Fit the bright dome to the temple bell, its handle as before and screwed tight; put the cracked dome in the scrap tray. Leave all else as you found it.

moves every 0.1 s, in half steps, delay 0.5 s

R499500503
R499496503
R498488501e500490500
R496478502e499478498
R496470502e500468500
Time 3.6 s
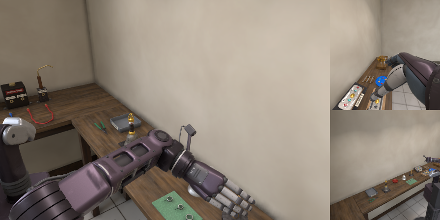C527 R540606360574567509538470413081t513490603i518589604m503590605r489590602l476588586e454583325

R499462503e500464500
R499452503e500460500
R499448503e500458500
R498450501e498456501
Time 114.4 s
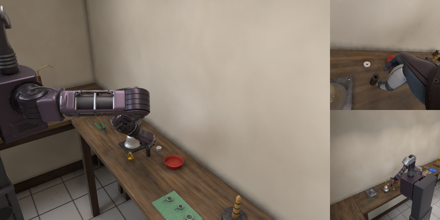C527 R482673503503594533600500492020t512517604i513562605m505537562r492534555l482533550e477590442

R498540514t500505500i500496500
R499530512e497530508
R499518507502502499500t500505500i500496500e497524504
R499508503t500504500i500496500
R498502501500500500500t500504500i500496500
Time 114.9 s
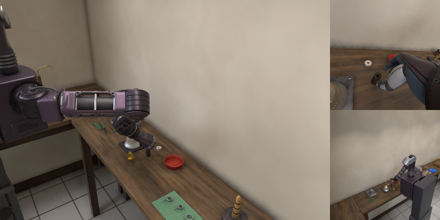C527 R482676504503594533600500492020t512517604i513562605m505537562r492534555l482533550e477592444

Rt500504500i500496500
Rt500504500i500495500
Rt500502499i500497499
Rt501508497i501492497m500500498r500500498l500500499
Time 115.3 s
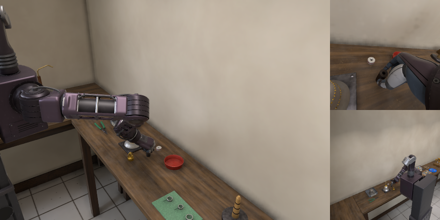C527 R482683506503594533600500491013t513522604i513558605m505537562r492534555l482533550e476597446

R498496501t501514495i502487495m500500497l500500498
R498482501i502487496r500500497
R496464500m500500497l501500498
R493440504r500500498l501501498
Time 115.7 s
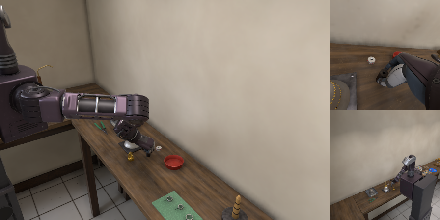C527 R482683506503594533600500491009t513524605i513555606m505537562r492534555l482533550e476598447

R487420511i502487496m500500497r500500498
R476412523r500500498l500500498
R463410534e495446521
R452412546m500500498r500500498l500500498e487432547
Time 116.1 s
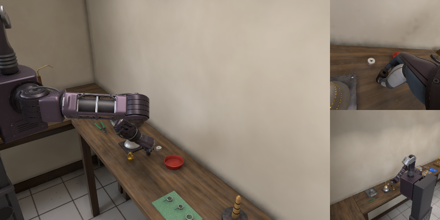C527 R482680506503594533600500491007t513525604i513554605m505537560r492534553l482533548e476597446

R445416552500498500500e475414566
R443420555e459398579
R444426553m500500498r500501498l500501499e447398573
R453442544e452422555
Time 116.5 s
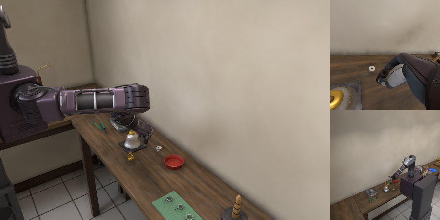C527 R479663509503594533600500491007t512526604i513554605m505537556r492534551l482533546e477588445

R466466530e467458537
R480494519
R491514509
R496516504t502513496m500501499r500501499l500501499
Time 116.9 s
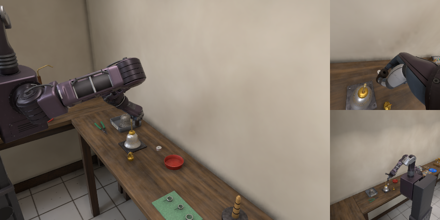C527 R467645520503594533600500492007t512526604i513554605m506537555r492534549l482533544e472570458

hold
hold
hold
R497500499
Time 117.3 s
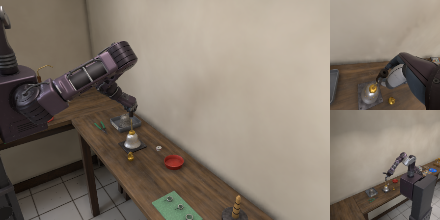C527 R461640526502594533600500492007t512526604i513554605m506537553r492534548l482534543e464559467

R495504498
R493506499
R494508501
R496508502
R498508501
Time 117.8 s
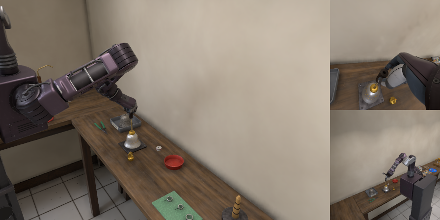C527 R461642527502594533600500492008t513526604i513554605m506538552r492535547l482535542e464561468

R498508501
R497510499
R496508500
hold
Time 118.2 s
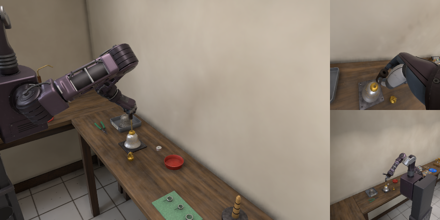C527 R460643526502594533600500492008t513526604i513554605m506538552r492535547l482535542e464562469

hold
hold
R498512501
R498526501
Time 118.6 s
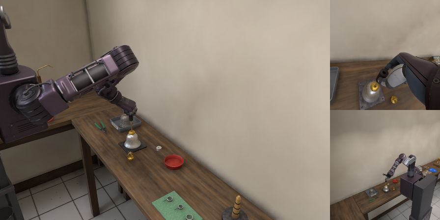C527 R461645526502594533600500492008t513526604i513554605m506538552r492535547l482535542e465563470

R497540499
R497548499
R498548501
R496540502
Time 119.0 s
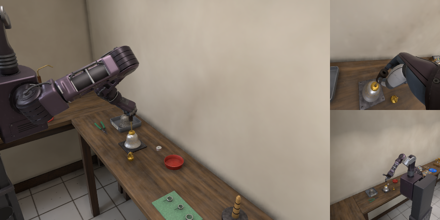C527 R460646526502594533600500492008t513526604i513554605m506538552r492535547l482535542e465563470

R496528500
R497516499
R497506499
hold
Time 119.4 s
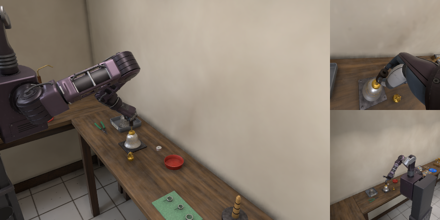C527 R461654526502594533600500492008t513526604i513554605m506538552r492535547l482535542e466570472

hold
Rt500506498i501493498
Rt501500500i500499500
Rt500498500i500502500
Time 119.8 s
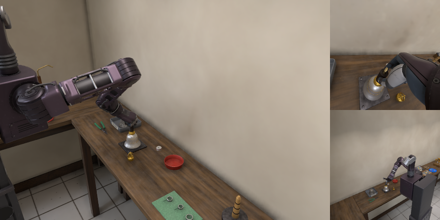C527 R461660526503594533600500492008t513526604i513554605m506538552r492535547l482535542e466575474

Rt500496500i500504500
hold
Ri500502500
Rt500498500m500499504r500499503l500499501
Rt500498500i500501500m500499505l500498504
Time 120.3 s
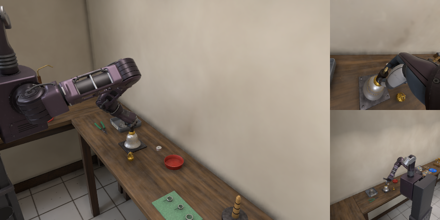C527 R461661526502594533600500492010t513524604i513555605m506538552r492535547l482535542e466575474

R496492497t500493500i500506500m500500505r500499506l500499503e496488502
R496478493m500500505l501499505
R500462487m500500505
R508450480r500500502l500499503
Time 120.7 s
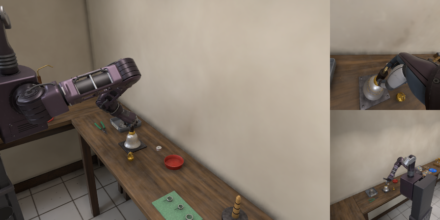C527 R460661526502594533600500492015t513521604i513558605m506538552r492535547l482535542e466575474

R524462477
R548490476r500500502l500500501
R569518477
R581540475502500499500e534546438
